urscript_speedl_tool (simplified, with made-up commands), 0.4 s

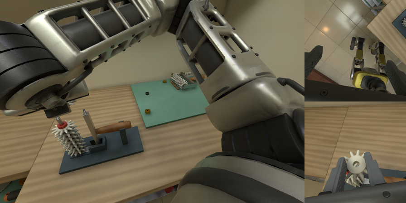R -223 172 242, -46 61 64, 81 0 59, 32. L -396 -30 -27, 0 100 0, 70 0 72, 110. Base. Head -46 37. Camera 1271, 0 60 80, 100 0 0

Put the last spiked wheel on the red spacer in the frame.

right: speedl(in_tool([-0.062, -0.067, -0.016, -0.11, 0.01, 0.07]), a=5)
right: rq_move(197)
left: speedl(in_tool([0.000, 0.000, 0.000, 0.00, 0.00, 0.00]), a=5)
left: rq_move(0)
set_base([0.000, 0.000, 0.000])
set_head([0.00, 0.00])
